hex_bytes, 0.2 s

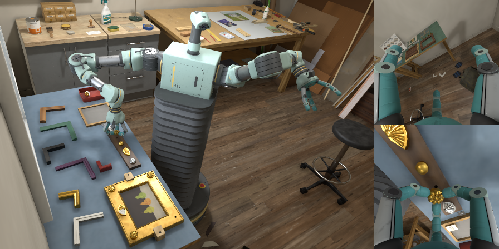R -256 1002 1146, 0 100 0, -89 0 46, 26, tips 0 -23 132, 17 10 132, -18 10 131. L 659 613 1023, 47 47 -75, -86 3 -51, 142, tips 0 82 147, 71 -41 147, -71 -41 147. Base. Camera 1053, 8 62 78, 99 -12 0

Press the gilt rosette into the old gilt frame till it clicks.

8167DD7EE7FF813800EB8800800800800800800800800800800800800800800800000800800800800800800800800800800800800
